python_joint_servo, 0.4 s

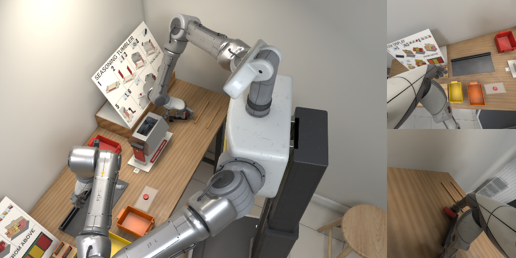R joints 65 57 -120 93 102 -61 -153, 407 -455 16, 1 0 -100, -97 -22 -1, 104, tips 9 -10 133, 25 111 135, 7 112 135, -11 44 71. L joints 62 59 -61 129 77 -94 93, 509 174 337, -51 -11 -85, -83 -21 52, 104, tips 6 35 118, 25 -136 118, 6 -136 118, -11 -137 114. Torso joints 881. Base. Camera 94 714 1499, 12 -59 -80, -98 -19 0
right.servo_j([1.128, 0.998, -2.102, 1.624, 1.780, -1.069, -2.673])
right.gripper.move(0.104)
right.move_thumb(0.009, -0.010, 0.133)
right.move_index(0.025, 0.111, 0.135)
right.move_middle(0.007, 0.112, 0.135)
right.move_ring(-0.011, 0.044, 0.071)
left.servo_j([1.090, 1.035, -1.059, 2.247, 1.351, -1.646, 1.630])
left.gripper.move(0.104)
left.move_thumb(0.006, 0.035, 0.118)
left.move_index(0.025, -0.136, 0.118)
left.move_middle(0.006, -0.136, 0.118)
left.move_ring(-0.011, -0.137, 0.114)
torso.move(0.881)
base.move(0.000, 0.000, 0.000)

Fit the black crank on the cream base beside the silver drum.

right.servo_j([1.128, 0.999, -2.102, 1.625, 1.778, -1.067, -2.672])
right.gripper.move(0.086)
right.move_thumb(0.011, 0.003, 0.134)
right.move_index(0.025, 0.102, 0.135)
right.move_middle(0.007, 0.102, 0.135)
right.move_ring(-0.011, 0.044, 0.070)
left.move_thumb(0.006, 0.035, 0.117)
left.move_index(0.025, -0.136, 0.117)
base.move(0.000, 0.000, 0.001)
